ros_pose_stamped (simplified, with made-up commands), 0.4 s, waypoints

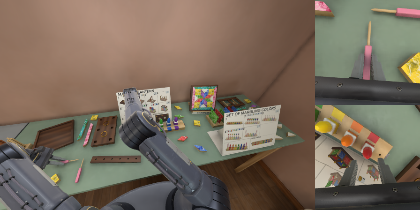R 553 30 157, 0 -1 -100, -59 80 -1, 40. L 424 521 17, -1 -58 -82, -100 1 0, 13. Base. Camera 55 -15 733, 72 -16 -67, -21 -98 0
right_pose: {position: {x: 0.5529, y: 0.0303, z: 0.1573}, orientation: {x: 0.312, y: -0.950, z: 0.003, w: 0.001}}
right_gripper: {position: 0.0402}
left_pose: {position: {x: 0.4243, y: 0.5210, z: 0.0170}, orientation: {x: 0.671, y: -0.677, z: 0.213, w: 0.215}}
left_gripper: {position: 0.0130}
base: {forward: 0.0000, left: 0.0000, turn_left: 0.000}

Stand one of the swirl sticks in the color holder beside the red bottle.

right_pose: {position: {x: 0.5209, y: -0.0360, z: 0.1578}, orientation: {x: 0.313, y: -0.950, z: 0.003, w: 0.001}}
left_pose: {position: {x: 0.4253, y: 0.4984, z: 0.0785}, orientation: {x: 0.788, y: -0.523, z: 0.176, w: 0.273}}
left_gripper: {position: 0.0081}
base: {forward: 0.0000, left: 0.0002, turn_left: 0.000}
